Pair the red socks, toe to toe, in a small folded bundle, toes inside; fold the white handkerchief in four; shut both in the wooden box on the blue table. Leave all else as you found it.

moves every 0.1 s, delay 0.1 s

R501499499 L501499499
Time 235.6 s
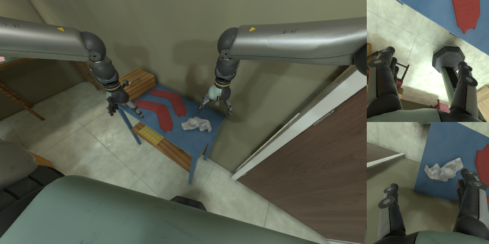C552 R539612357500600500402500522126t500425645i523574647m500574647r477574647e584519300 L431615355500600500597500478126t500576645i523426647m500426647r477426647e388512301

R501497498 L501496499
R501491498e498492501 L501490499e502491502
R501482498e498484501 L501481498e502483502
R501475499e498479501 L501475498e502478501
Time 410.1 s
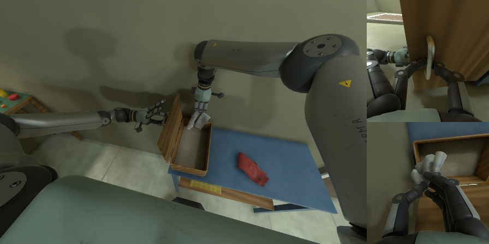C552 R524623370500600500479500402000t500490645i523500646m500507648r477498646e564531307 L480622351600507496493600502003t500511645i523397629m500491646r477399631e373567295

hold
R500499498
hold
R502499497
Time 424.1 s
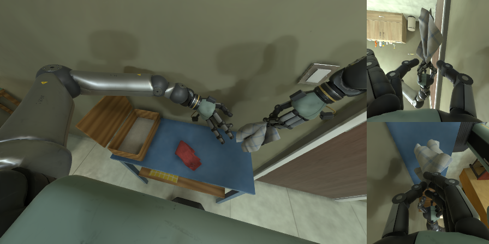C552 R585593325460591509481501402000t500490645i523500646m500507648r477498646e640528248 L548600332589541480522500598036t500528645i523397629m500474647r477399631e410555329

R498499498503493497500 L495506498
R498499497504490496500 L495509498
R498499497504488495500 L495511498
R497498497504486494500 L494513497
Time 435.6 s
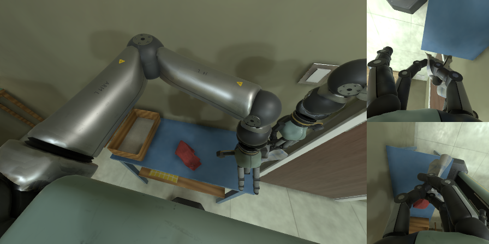C552 R595617314500600500502500400000t500498641i523489641m500511649r477488641e634521256 L559622292519598495509503600000t500508644i523422645m500495648r477413641e481535327

R501506495500505500500 L494494500503498512500e524475480
R501506496501504500500 L495495500503499510500e520481482
R500504497500503500500 L496497500502499508500e516486485
R500502497500502500500 L497497500502499506500e511488488
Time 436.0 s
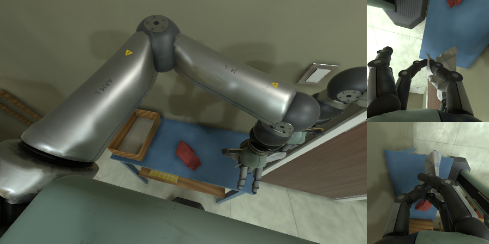C552 R596620313499600500495500400000t500498641i523489641m500511649r477488641e635523255 L557621293503600499506501600000t500508644i523422645m500495648r477413641e490526320

R499501499500501499500
hold
hold
hold
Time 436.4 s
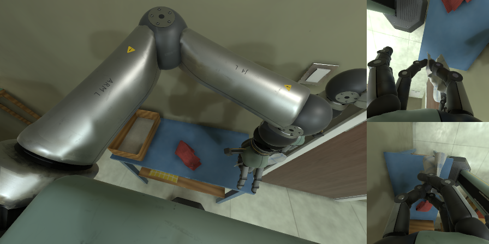C552 R596620312500600500495500400000t500498641i523489641m500511649r477488641e635523255 L557620293500600500506500600000t500508644i523422645m500495648r477413641e491524318

hold
hold
hold
L499500498
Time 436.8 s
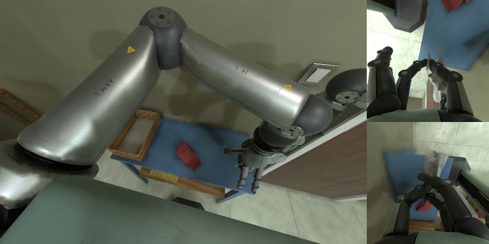C552 R596620312500600500495500400000t500498641i523489641m500511649r477488641e635523255 L557620293500600500506500600000t500508644i523422645m500495648r477413641e491524318

hold
hold
hold
hold
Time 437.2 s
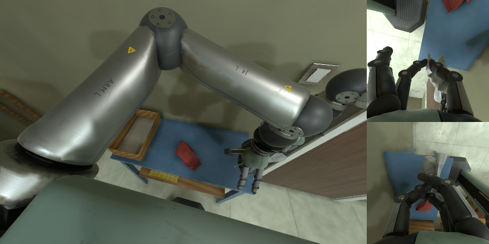C552 R596620312500600500495500400000t500498641i523489641m500511649r477488641e635523255 L557620293500600500506500600000t500508644i523422645m500495648r477413641e492524318

hold
hold
hold
hold
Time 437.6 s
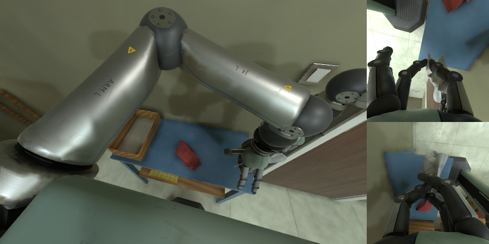C552 R596620312500600500495500400000t500498641i523489641m500511649r477488641e635523255 L557620293500600500506500600000t500508644i523422645m500495648r477413641e492524318

hold
hold
hold
hold
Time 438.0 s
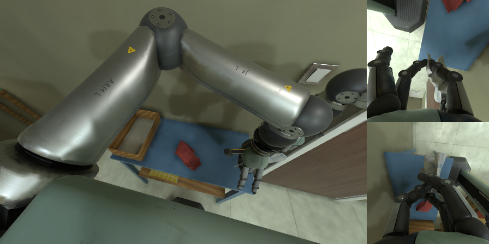C552 R596620312500600500495500400000t500498641i523489641m500511649r477488641e635523255 L557620293500600500506500600000t500508644i523422645m500495648r477413641e492524318

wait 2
R499511499 L498510500
R498524500 L498522500
R497529502 L497526502
R496527505 L496525505e502512503
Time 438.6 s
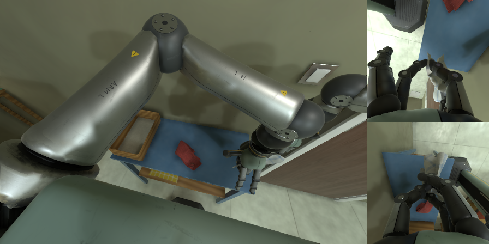C552 R596627313500600500495500400000t500498641i523489641m500511649r477488641e635527259 L557627293500600500506500600000t500508644i523422645m500495648r477413641e493529319

R494524508e500519514 L494523508
R491522510 L491521510
R490520513 L489519514
R488518516 L488518516
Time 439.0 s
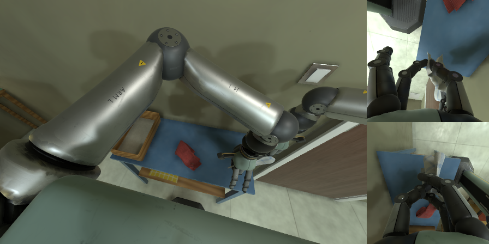C552 R593638317500600500495500400000t500498641i523489641m500511649r477488641e633533266 L554637297500600500506500600000t500508644i523422645m500495648r477413641e491533321

R487517518 L488517517
R488517518 L487517518
R488517518 L487517519
R487518518 L487517518
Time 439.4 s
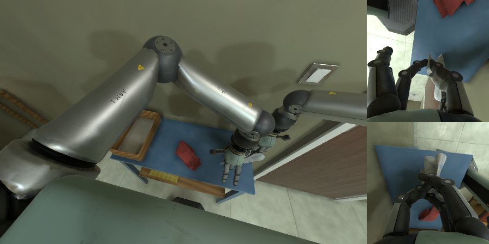C552 R589646325500600500495500400000t500498641i523489641m500511649r477488641e628537276 L550645305500600500506500600000t500508644i523422645m500495648r477413641e486538325

R487518519 L487517518
R487518519 L487516519
R487517518 L487516519
R488516518 L487516518
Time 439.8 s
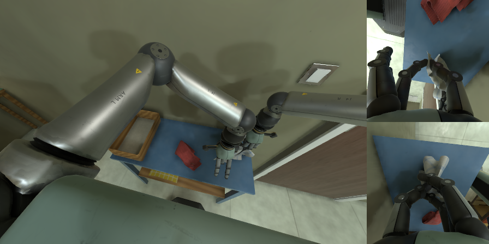C552 R583654333500600499495499400000t500498641i523489641m500511649r477488641e621543285 L544652313500600500506500600000t500508644i523422645m500495648r477413641e482542328

R488515518 L488515518
R488515517 L488515517
R488514517 L488514517
R488514517e479510517 L488514517
